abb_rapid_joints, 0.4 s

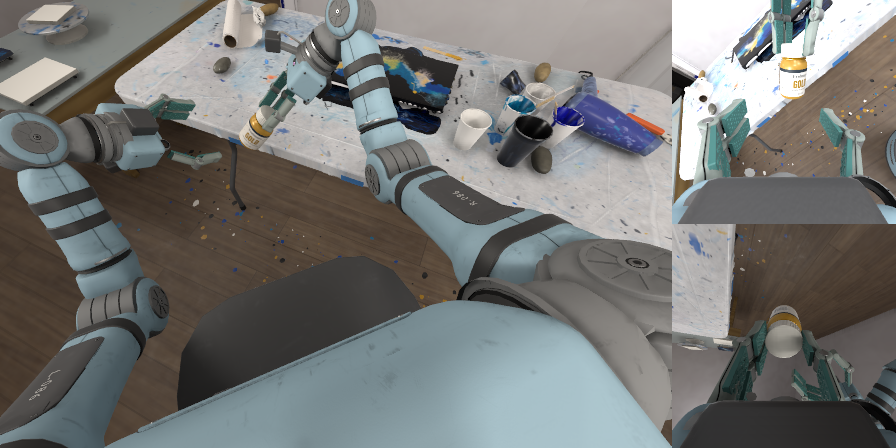R joints 57 1 71 41 -106 128, 562 -71 212, 24 63 -74, -95 33 -3, 43. L joints 42 2 99 45 -98 -65, 539 71 227, 48 -66 -58, -86 -22 -46, 90. Torso joints 273. Camera 81 -24 585, 45 -18 -88, -37 -93 0
T_ROB_R: MoveAbsJ [57.3,0.6,71.2,41.2,-105.9,127.7], vmax, fine, tool0;
T_ROB_R: g_MoveTo 43.4;
T_ROB_L: MoveAbsJ [42.1,2.4,98.8,44.6,-98.1,-64.8], vmax, fine, tool0;
T_ROB_L: g_MoveTo 90.3;
Set_torso [272.6];

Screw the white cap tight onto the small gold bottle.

T_ROB_R: MoveAbsJ [52.5,7.8,77.0,28.2,-107.6,129.5], vmax, fine, tool0;
T_ROB_R: g_MoveTo 34.1;
T_ROB_L: MoveAbsJ [43.3,9.4,104.6,52.9,-102.1,-58.5], vmax, fine, tool0;
